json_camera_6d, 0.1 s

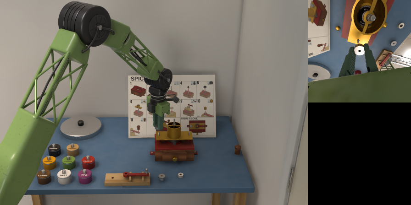R 18 112 1672, 0 89 45, 55 38 -75, 24. Base. Camera 1002, -1 -89 -46
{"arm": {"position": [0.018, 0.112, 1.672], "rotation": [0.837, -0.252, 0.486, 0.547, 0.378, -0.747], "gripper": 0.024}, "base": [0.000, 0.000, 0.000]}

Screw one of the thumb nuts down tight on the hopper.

{"arm": {"position": [0.021, 0.113, 1.680], "rotation": [0.820, -0.265, 0.508, 0.573, 0.372, -0.731], "gripper": 0.000}, "base": [0.000, 0.000, 0.000]}
